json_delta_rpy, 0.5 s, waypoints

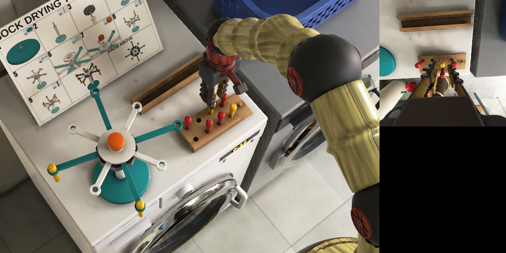R 585 -289 135, -1 0 -100, -25 -97 0, 28. Base. Camera 253 343 1496, 22 -35 -91, -78 -62 5

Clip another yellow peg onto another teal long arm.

{"arm": {"position": {"x": 0.2, "y": 3.2, "z": -31.1}, "rotation": {"roll": 0.3, "pitch": -0.3, "yaw": -0.5}}, "base": {"forward": 0.2, "left": 0.0, "turn_left": 0.0}}
